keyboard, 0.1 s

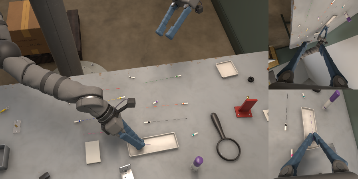R 19 896 320, 63 71 -32, 16 -53 -83, 0. L 116 726 687, -52 50 -69, 47 -51 -72, 50. Camera 926, 0 85 52, 100 0 0

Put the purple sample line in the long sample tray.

R> f1 s1
